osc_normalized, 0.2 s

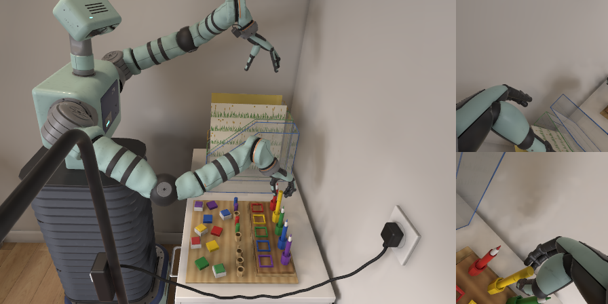R 674 -198 149, 1 0 -100, 100 0 1, 22, tips 13 22 104, 20 56 105, 6 56 106. L 601 36 490, 0 0 -100, -100 0 0, 81, tips 13 10 103, 18 -89 104, 3 -90 105. Camera 444 -965 799, 5 84 -54, 100 -3 5

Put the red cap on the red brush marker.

[-0.010, -0.003, 0.082, 0.000, 0.000, 0.000, 0.46, 0.000, 0.000, 0.000, 0.000, 0.000, 0.000, 0.000, 0.000, 0.000, 0.000, 0.000, 0.000, 0.000, 0.000, 0.000, -1.00, 0.000, 0.000, 0.000, 0.000, 0.000, 0.000, 0.000, 0.000, 0.000]
